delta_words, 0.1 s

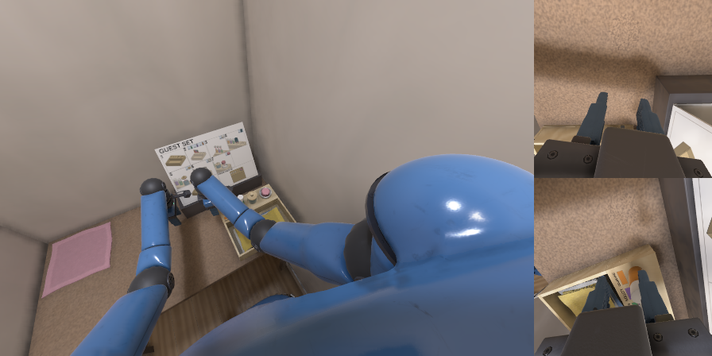R -240 749 428, 1 100 0, -31 1 95, 41. L -399 750 380, 0 100 0, -30 0 95, 42. Base. Camera 911, 0 78 63, 100 0 0

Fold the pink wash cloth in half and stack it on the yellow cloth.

R left 16 up 4 away 9 cw 3 open 3 L left 15 up 4 away 13 cw 2 B500500500
